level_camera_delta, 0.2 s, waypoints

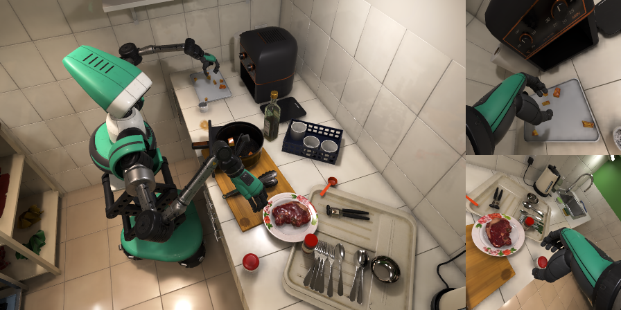R 36 861 514, -1 100 0, 82 0 -58, 54, tips 15 12 124, 21 81 126, 4 81 126, -12 82 122, -27 84 109. L -159 973 1405, -4 100 5, -83 0 -56, 38, tips 15 -20 124, 24 -73 125, 6 -74 125, -10 -40 66, -21 -39 59. Base. Camera 1123, -3 77 63, 100 4 0

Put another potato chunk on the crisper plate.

R500500500t500500500i500500500r500500500l500500500 L487502552498494498499t500500500i500501500m500501500r500500500l500500500 B500500500
